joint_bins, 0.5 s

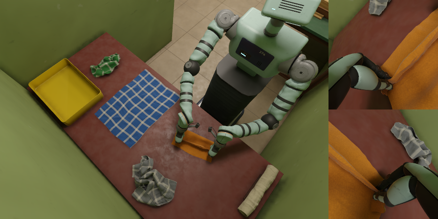R joints 68 12 -55 43 63 -65 44, 627 -21 26, -15 -5 -99, 94 30 -16, 0, tips 14 31 104, 18 43 106, 3 39 104. L joints 39 18 -25 83 41 -103 81, 558 162 26, -15 -5 -99, -94 -30 16, 0, tips 12 -34 106, 19 -43 106, 4 -41 106. Torso joints 265. Base. Camera 927 111 1178, -30 -27 -91, -68 73 1

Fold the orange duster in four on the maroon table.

127 128 127 129 126 131 128 0 128 127 130 128 129 129 128 128 128 126 128 126 130 125 129 130 0 128 130 129 128 127 129 128 128 128 128 128 128 128
